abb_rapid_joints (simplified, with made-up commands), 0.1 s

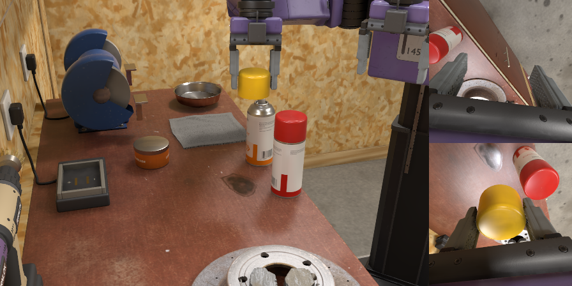R joints 87 47 118 83 35 132 136, 589 -274 242, 17 9 -98, -50 86 -1, 65. L joints 145 -12 37 66 17 -96 68, 511 -38 281, 0 0 -100, 0 100 0, 94. Torso joints 788. Camera 1399 120 557, -77 -46 -44, -51 86 0
T_ROB_R: MoveAbsJ [87.3,46.9,117.6,83.1,35.1,131.8,135.5], v10, fine, tool0;
T_ROB_R: g_MoveTo 64.9;
T_ROB_L: MoveAbsJ [145.5,-12.0,37.1,65.7,17.0,-95.8,68.2], v10, fine, tool0;
T_ROB_L: g_MoveTo 94.0;
Set_torso [787.5];

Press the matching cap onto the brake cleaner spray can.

T_ROB_R: MoveAbsJ [86.3,57.8,120.1,97.3,38.7,135.9,137.2], v600, fine, tool0;
T_ROB_R: g_MoveTo 61.6;
